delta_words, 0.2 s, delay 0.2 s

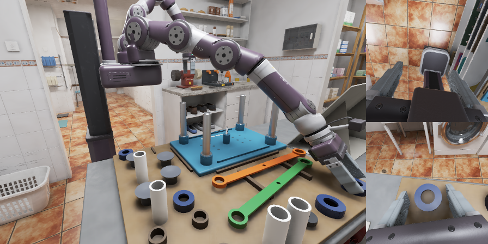R 445 301 375, 47 72 -51, -74 1 -68, 72. L 38 55 1195, 0 100 0, 43 0 -90, 94. Base. Camera 1192, -1 32 95, 100 2 0

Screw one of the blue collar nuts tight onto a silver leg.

R down 7 away 1 tipaway 0 L right 0 tipaway 0
